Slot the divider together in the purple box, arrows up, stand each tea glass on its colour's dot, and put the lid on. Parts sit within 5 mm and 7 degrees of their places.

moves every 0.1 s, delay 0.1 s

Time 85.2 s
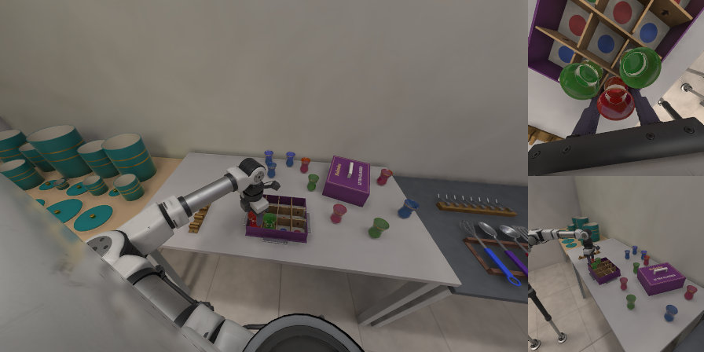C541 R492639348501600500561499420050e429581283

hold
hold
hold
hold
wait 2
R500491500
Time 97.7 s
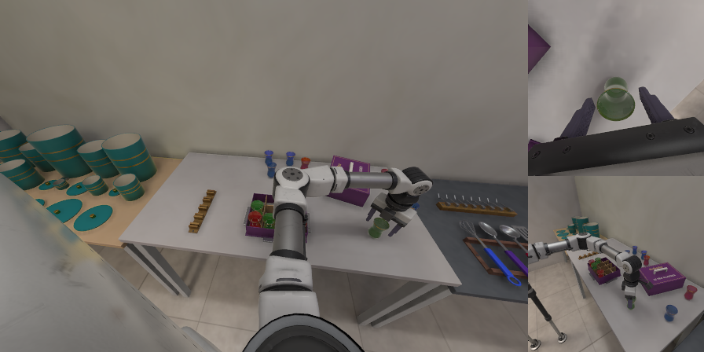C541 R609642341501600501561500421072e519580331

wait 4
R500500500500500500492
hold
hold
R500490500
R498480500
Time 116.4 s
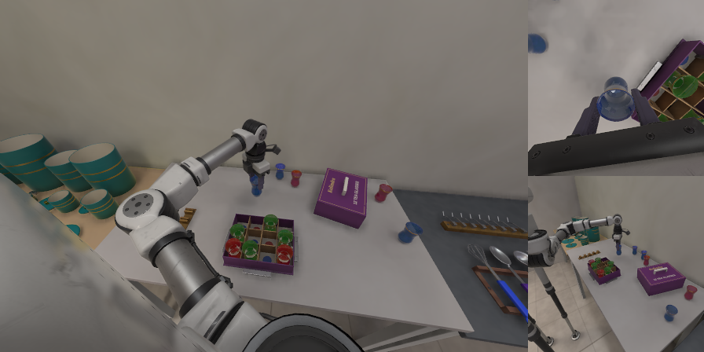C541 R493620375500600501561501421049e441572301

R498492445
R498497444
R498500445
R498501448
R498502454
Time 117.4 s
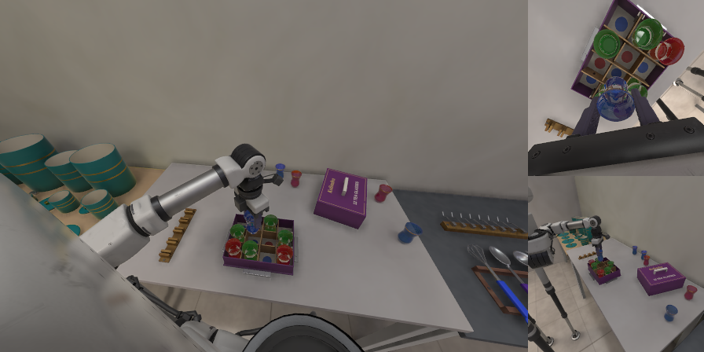C541 R491617332500600501561501421049e425573273

hold
hold
hold
R500508501
R500517501500500499500
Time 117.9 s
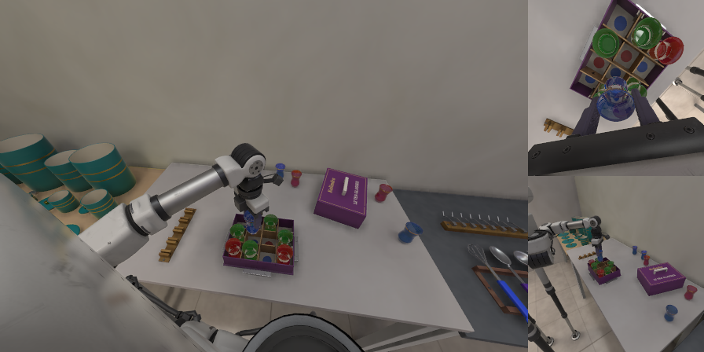C541 R491617332500600500561500421049e425572273

R500526501
R500530500
R500532500
R500532500
R500527500
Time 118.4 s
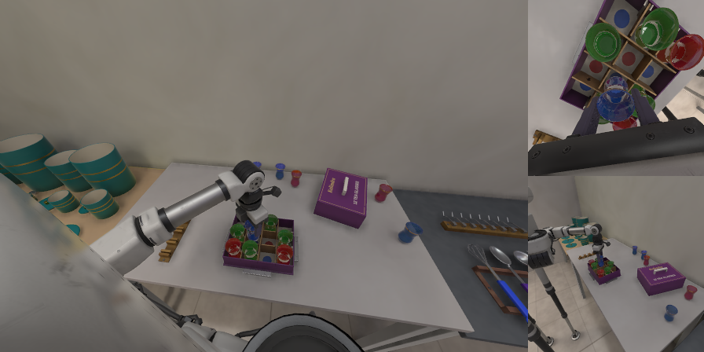C541 R491631332501600500561500421049e424579272

R500522500
R500515500
R500511500500500500510
R500506500500500500509
hold
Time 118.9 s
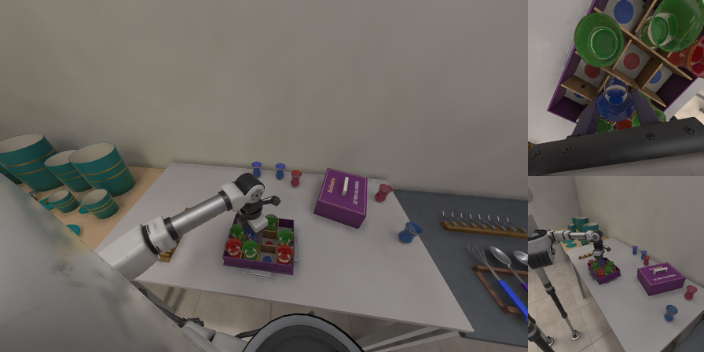C541 R491640332501600500561500421049e424583271

hold
hold
hold
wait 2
R500500500500500500486
hold
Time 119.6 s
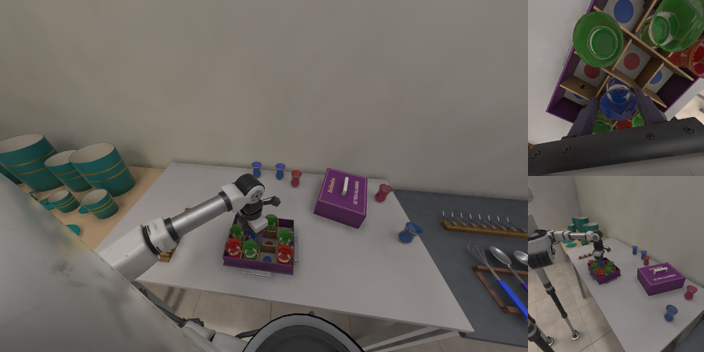C541 R491640332501600500561500421058e424584271

hold
hold
R500500500500500500494
hold
hold
hold
R500501500500500500510
R500501500500500500509
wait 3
R500501500
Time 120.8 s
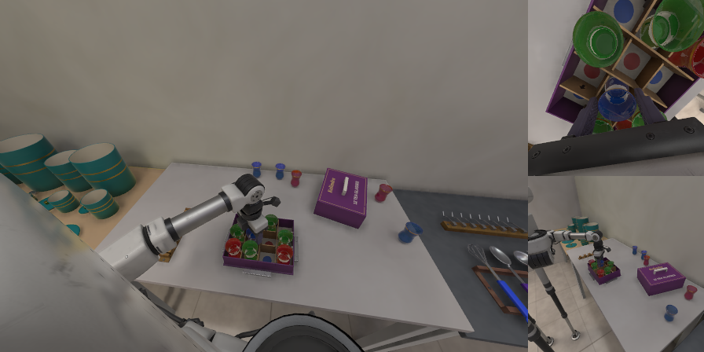C541 R491640332501600500561500421058e424584271

hold
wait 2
R500490500
R501479500e500494501
R507469500
R517466501500500500514
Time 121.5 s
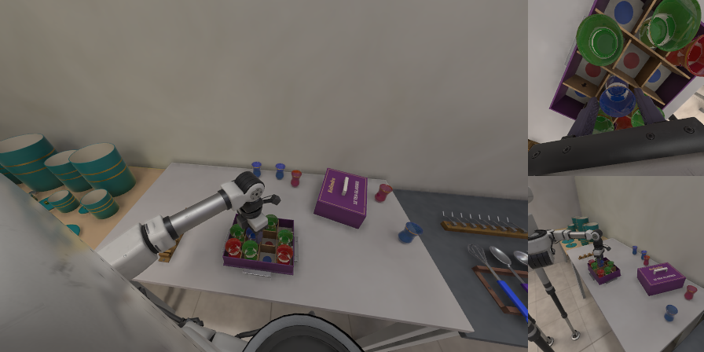C541 R491637332501600500561500421058e424583271

R534476501
R548489501
R556499501
R557501501
R557500501
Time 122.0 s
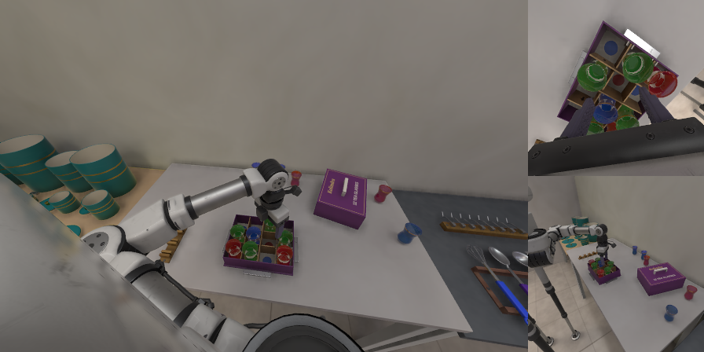C541 R509628333501600500561500421072e431578287

R557500501
R557501502
R557501502
R557500502
R558500501e550501536
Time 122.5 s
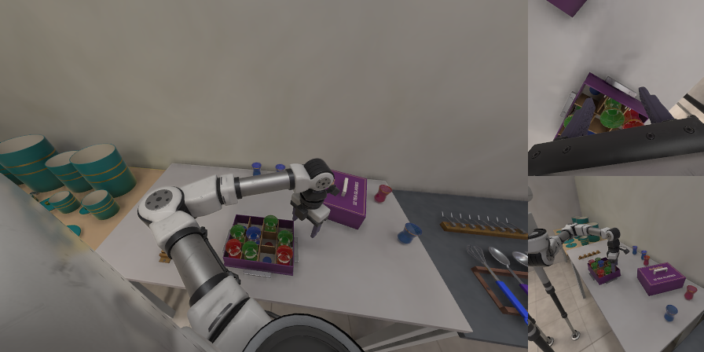C541 R538629333501600500561499421072e451576310

R558500501
R557501501
R557500502
R557500502
R558500502
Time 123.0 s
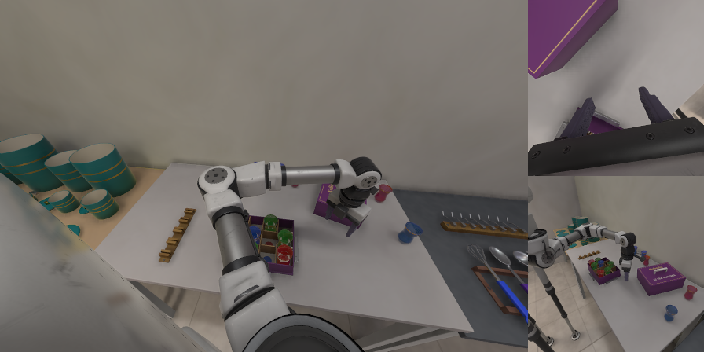C541 R567628334500600499561499421072e477574326

R558500501
R558500501
R557500502
R557500502
R557500502501500499500
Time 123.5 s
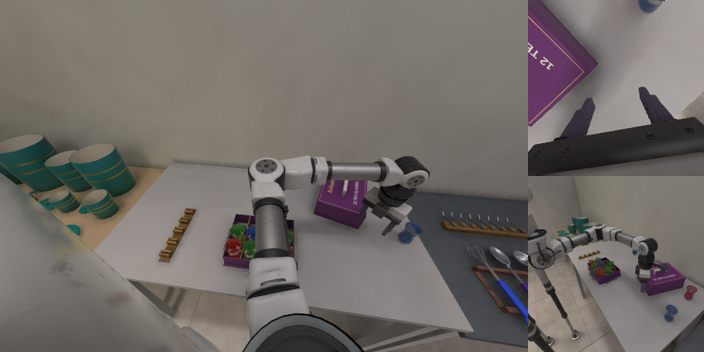C541 R596628334500600499561499421072e506573332

R558500502
R557500502
R555500501
R549500501
R537500502
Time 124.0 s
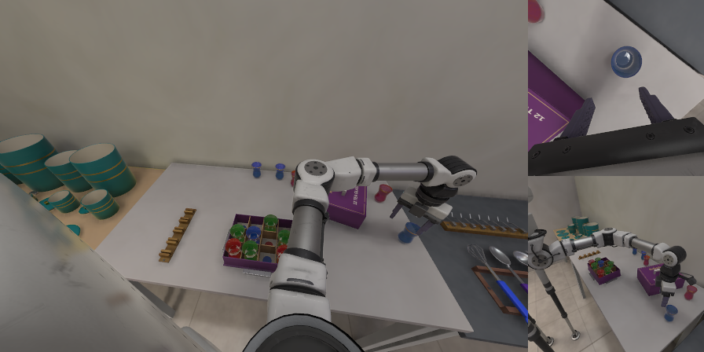C541 R625628335500600499561499421072e535572328

R525500502
R512499502
hold
hold
hold
